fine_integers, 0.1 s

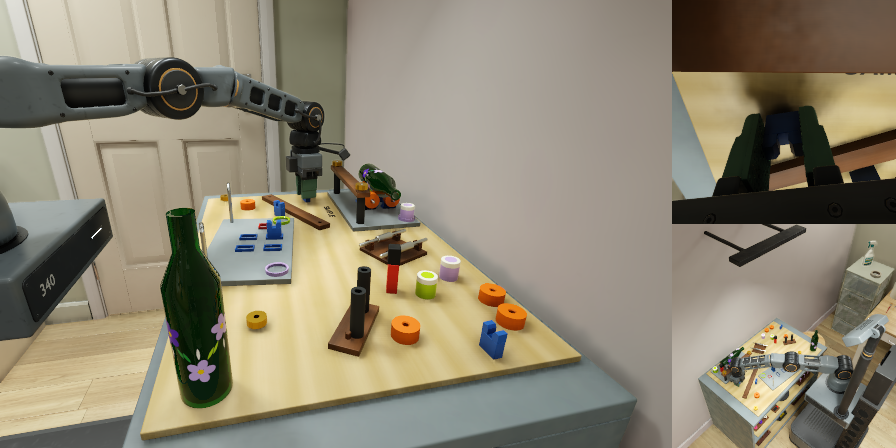R 580 384 40, 0 0 -100, 19 -98 0, 26. Base. Camera 444 -528 317, 21 90 -37, 97 -22 1
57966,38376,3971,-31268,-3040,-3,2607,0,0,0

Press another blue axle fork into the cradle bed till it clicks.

57455,37706,6356,-31087,-4536,-2,1575,-6,0,0
